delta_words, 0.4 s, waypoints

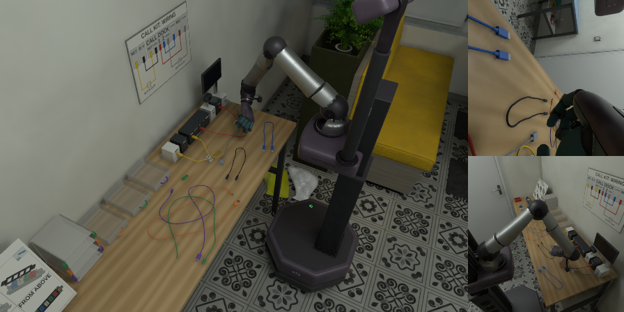R 34 1200 1350, -55 75 -36, 51 -4 -86, 14, tips 17 27 106, 17 68 108, 6 44 74, -10 40 66, -22 39 59. Base. Camera 2112, 0 72 70, 100 0 0

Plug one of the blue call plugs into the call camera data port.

R right 69 down 6 near 20 ccw 29 close 1t500500500i500500500m500500500r500500500l500500499 B500500500
